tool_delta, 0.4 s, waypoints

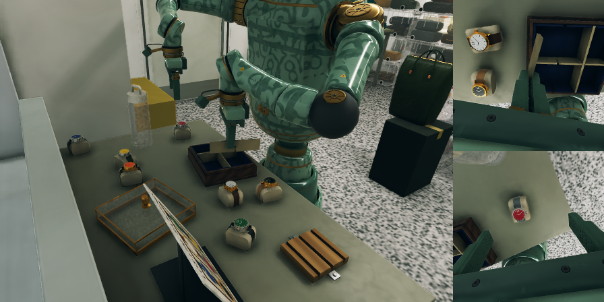R -173 363 1072, 0 100 1, -27 -1 96, 110. L 24 408 770, 1 100 0, -18 0 98, 3. Base. Camera 539, 2 49 87, 100 -3 0

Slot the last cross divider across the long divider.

R500500500500500500500 L518556534499501477497 B500500500
